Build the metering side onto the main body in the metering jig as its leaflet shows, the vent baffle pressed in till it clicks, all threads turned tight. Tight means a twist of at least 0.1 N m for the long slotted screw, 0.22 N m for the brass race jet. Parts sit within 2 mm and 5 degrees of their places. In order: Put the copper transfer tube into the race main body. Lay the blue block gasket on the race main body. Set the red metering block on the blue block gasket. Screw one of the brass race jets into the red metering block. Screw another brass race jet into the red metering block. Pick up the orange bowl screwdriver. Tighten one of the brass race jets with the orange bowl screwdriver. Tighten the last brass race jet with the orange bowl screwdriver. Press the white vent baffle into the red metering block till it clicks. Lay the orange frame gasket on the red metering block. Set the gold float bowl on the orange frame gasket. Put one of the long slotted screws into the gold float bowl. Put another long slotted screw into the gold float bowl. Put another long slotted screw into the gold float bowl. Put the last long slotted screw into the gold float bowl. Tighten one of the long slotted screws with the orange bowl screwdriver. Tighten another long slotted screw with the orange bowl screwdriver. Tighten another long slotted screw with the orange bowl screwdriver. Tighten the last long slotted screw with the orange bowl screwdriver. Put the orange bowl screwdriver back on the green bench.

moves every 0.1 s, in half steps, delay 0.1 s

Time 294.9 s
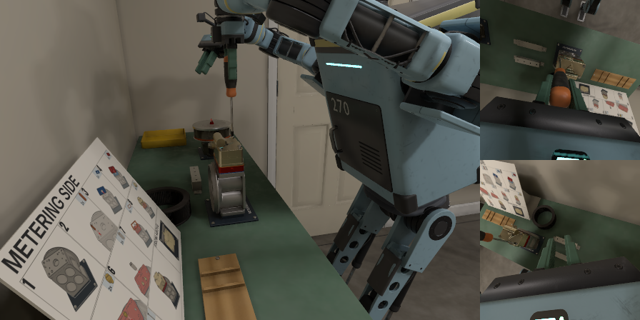C520 R469518501454576455430500572020e535498588 L493520454500600501521501402029e524483385

L502488502500418498500
L500496502500390500500
L500500502500384500500e512474501
L500500502500382500500
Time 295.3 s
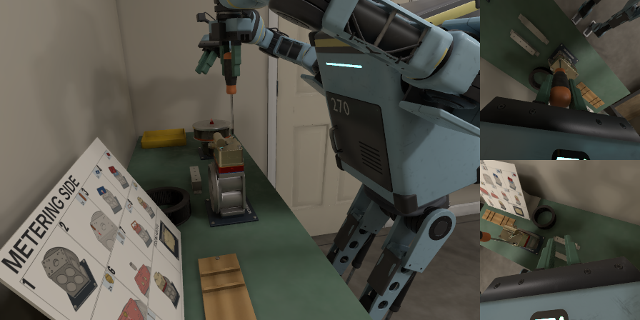C520 R469518501454576455430500572020e535498588 L493519454500600500581500441029e526479386

L500498502500380500500
L500500502502382498500
L498500502502382498500e516472503
L498500500500382500500
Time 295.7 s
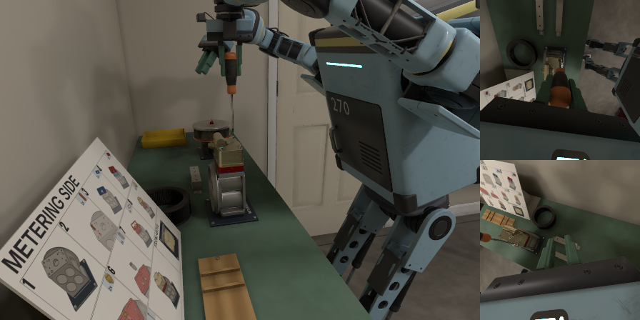C520 R469518501454576455430500572020e535498588 L493519454500600501597499526029e529474387

L500498502500382500500
L500500502500380500500
L500498502500380498500
L500498502500380498500e521470512
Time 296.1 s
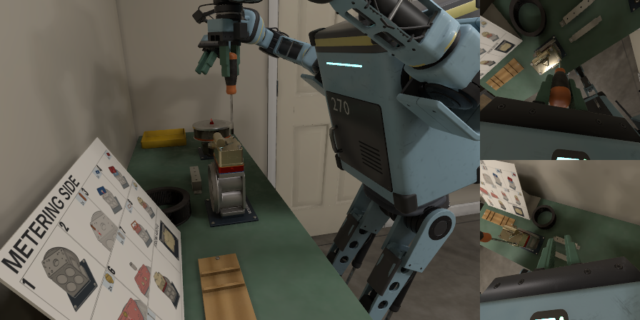C520 R469518501454577455430500572020e535498588 L493519455500600500540500592029e533468389

L500498500500382500500
L498500500500408500500
L500504500500454500500
hold
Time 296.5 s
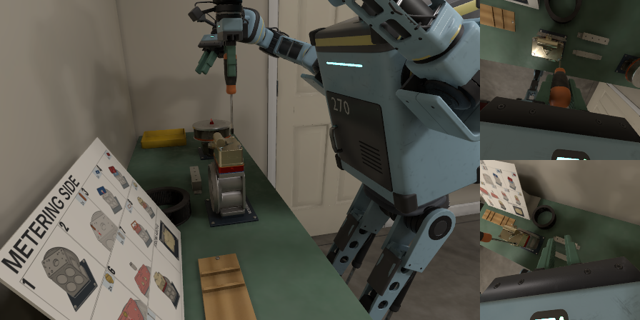C520 R469518501454576455430500572020e535498588 L493519455500600500477500597029e536463391

hold
hold
hold
L498502498500496500500
L496506496500494500500
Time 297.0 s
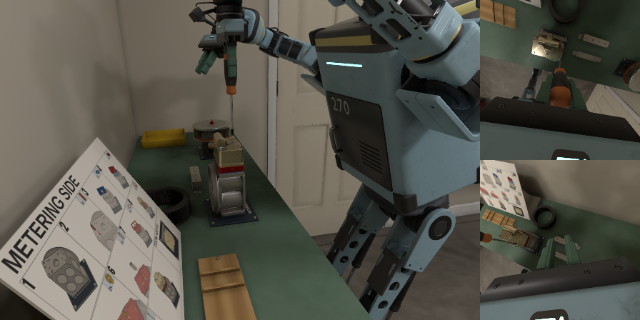C520 R469518501454576455430500572020e535498588 L493519455500600500476500597029e536463390

L498506496500496500500
L500504498
L502504496
L503504492
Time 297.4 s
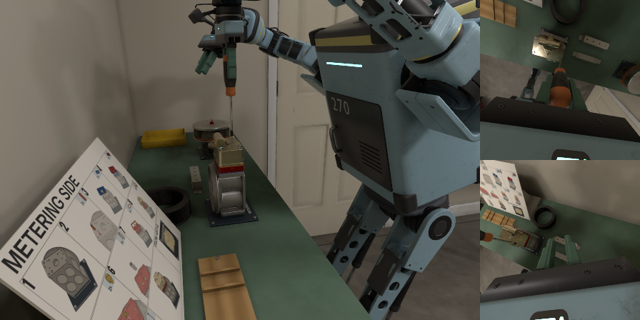C520 R469518501454576455430500572020e535498588 L493520454500600500473500596029e536463390

L503504488
L503504488498500498500
L503504490
L502504496
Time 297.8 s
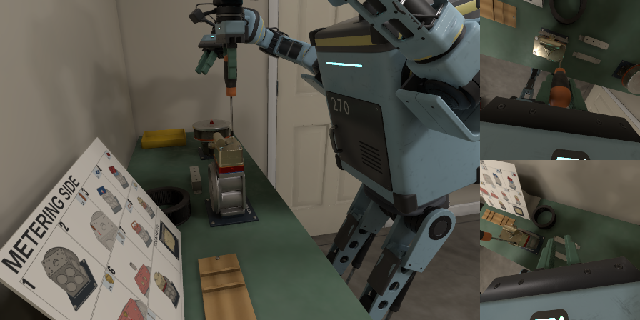C520 R469518501454577455430500572020e535498588 L493520453499600502473498596029e536463387

L500504502496506498500
L497506508496512498500
L500506506496524500500
L500504504498538500500
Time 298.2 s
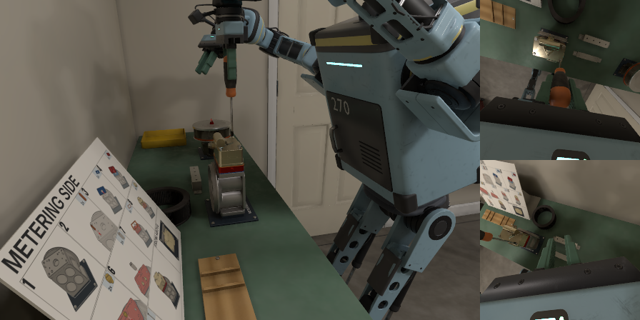C520 R469518501454577455430500572020e535498588 L493520453500600500480500598029e535464389

L500504500500566500500
L500504500502592500500e487520487
L500504500502604500500
L500504500500608500500
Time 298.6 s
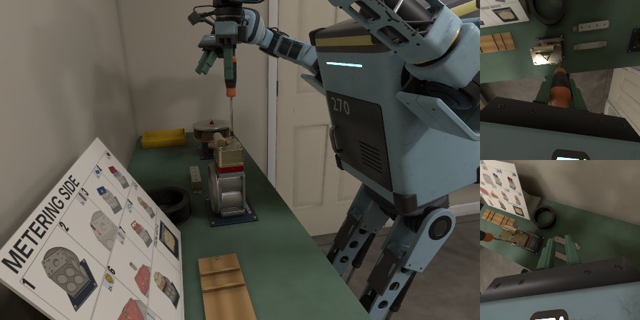C520 R469518501454576455430500572020e535498588 L493520454500600500533500594029e532468387

L500504500500608500500
L500504500500608500500
L500504500500608500500
L500504498500606500500e488520497
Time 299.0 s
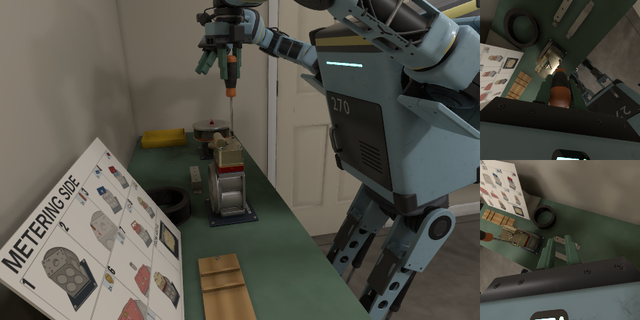C520 R469518501454576455430500572020e535498588 L493520454500600500591500541029e529474386

L500504498500608500500
L500504498500608502500
L500504498500608502500
L498504498498608500500
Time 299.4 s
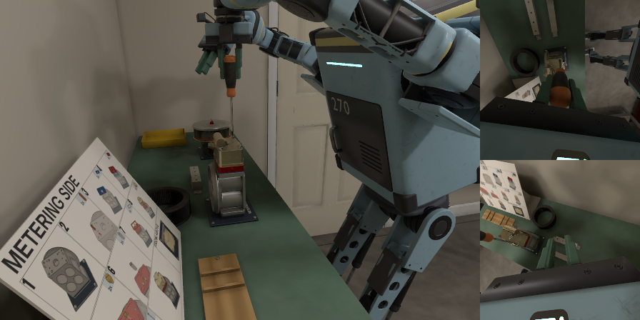C520 R469518501454576455430500572020e535498588 L493520454500600501593500463029e526479385

L498504498498608500500
L498502498500598502500
L498496498
L498488500500498500500
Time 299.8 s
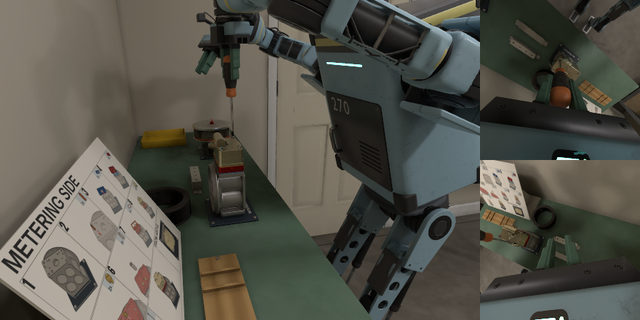C520 R469518501454576455430500572020e535498588 L493520454500600501545500411029e525483385

L498488502498442500500e510478507
L500494504500402500500e514470501
L500498502500384500500
L500500500500380498500
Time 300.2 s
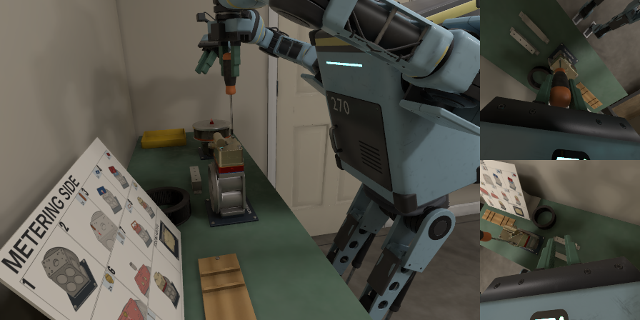C520 R469519501454577455430500572020e535498588 L493519454500600500583500444029e527478386

L500496502502382500500
L498500502502382500500
L498500500500382500500e516472505
L500500500500382498500
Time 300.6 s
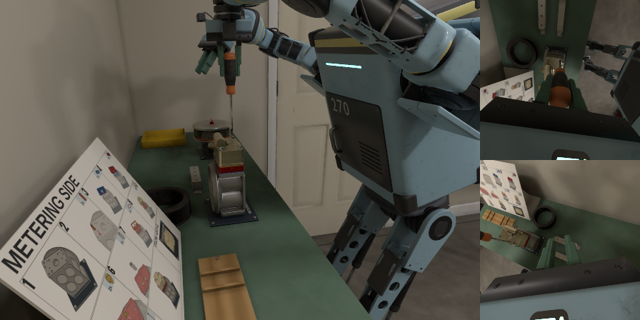C520 R469518501454576455430500572020e535498588 L492519454500600501596500529029e530473387

L500498502500380498500
L498502502500380498500
L498498502500382500500e521468512
L500500500500382500500
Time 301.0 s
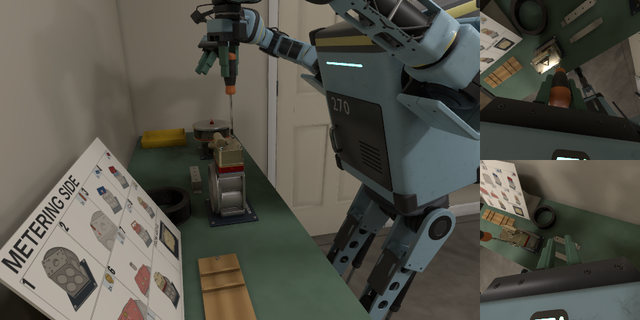C520 R469518501454577455430500572020e535498588 L492519455500600500537500593029e533467389

L500498500500380500500
L500500500500388500500
L500500500500430500500
L500504500
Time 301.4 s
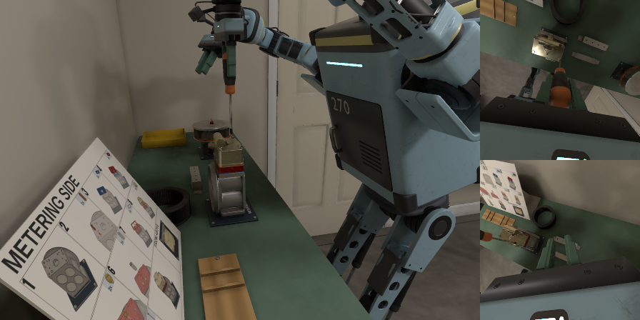C520 R469518501454576455430500572020e535498588 L492519455500600500456500590029e537462391

hold
hold
L500498500500500500500
hold
hold
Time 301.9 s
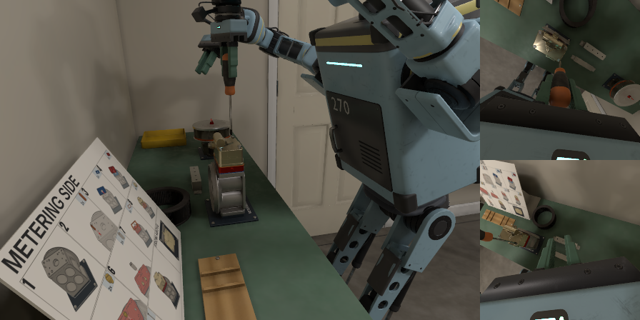C520 R469518501454576455430500572020e535498588 L492519455500600500452500588029e537462391

L502502500500496500500
L504506498
L504506498500496500500
L502504498
L502504496
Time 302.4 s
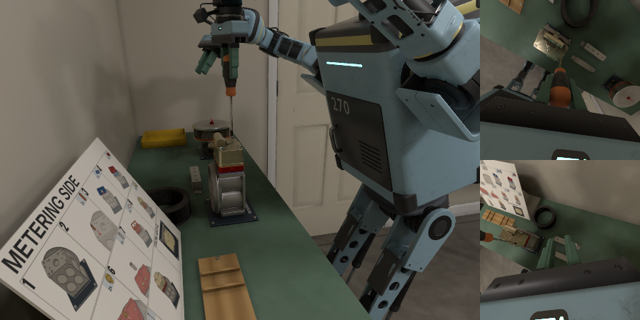C520 R469518501454576455430500572020e535498588 L493520454499600500450500586029e537462391

L505504492
L507504490
L507504488
hold
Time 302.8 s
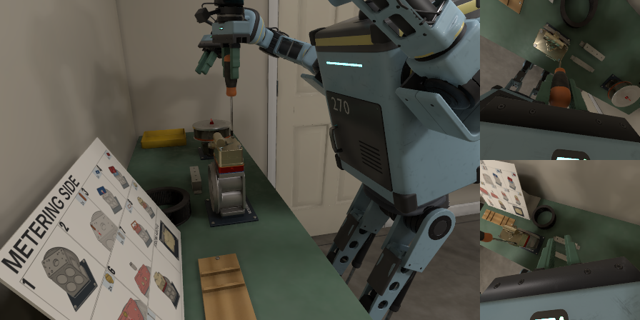C520 R469518501454576455430500572020e535498588 L493520453499600501450498586029e538461388

L502504496498502498500
L500504502496506496500
L498504506496512498500
L498504506496524498500
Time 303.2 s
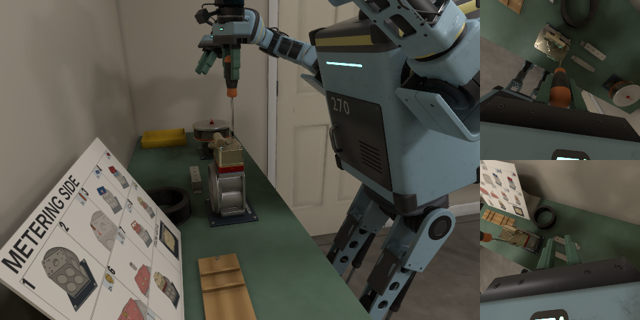C520 R469518501454577455430500572020e535498588 L493520453499600501452499588029e537462389

L498504502500538498500
L500504500500568500500e491514491
L500504500500596500500
L500504502500610500500
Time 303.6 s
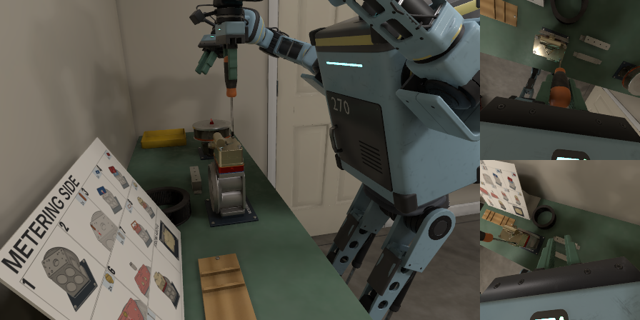C520 R469519501454577455430500572020e535498588 L493520454500600500490500600029e535465389

L500504500500612500500
L500504500502612500500
L500504500502612498500e485526489
L500504500500612498500
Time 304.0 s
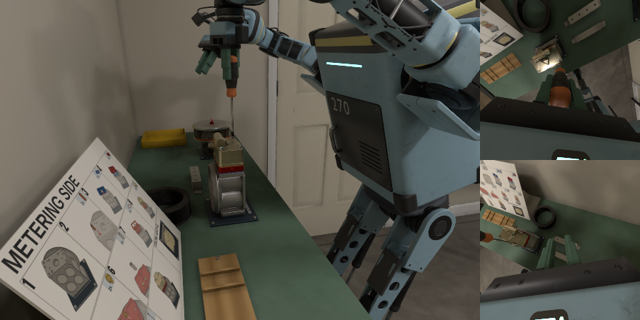C520 R469518501454576455430500572020e535498588 L493520454499600500567501574029e531471387

L500504502500612500500
L500504500500612500500
L500504500500614500500
L500504500502614498500
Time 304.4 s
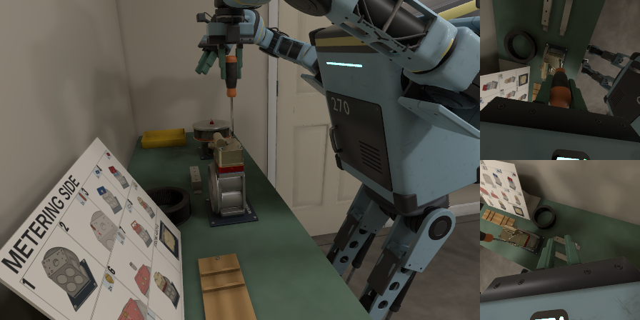C520 R469518501454576455430500572020e535498588 L493521454499600500600501500029e528477386

L500504500500612498500e488524499
L500504500500612500500
L500504500500612500500
L500504500500612500500
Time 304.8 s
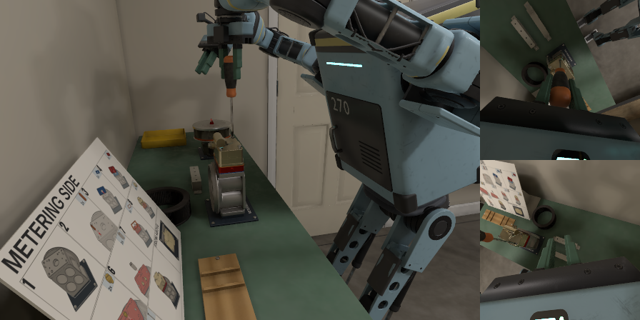C520 R469518501454576455430500572020e535498588 L493521454499600500567500426029e525482386

L500502500500604500500
L500496500
L500488500500500498500e506488500
L500486502500442498500
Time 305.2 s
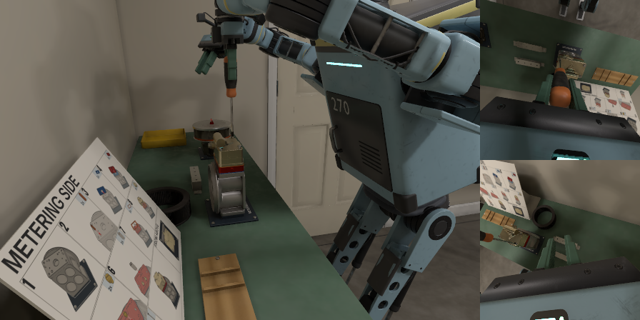C520 R469518501454577455430500572020e535498588 L493520454500600500519500402029e525483386

L502494502500400500500
L500500502502384500500
L498500500502382500500
L498498502500382498500
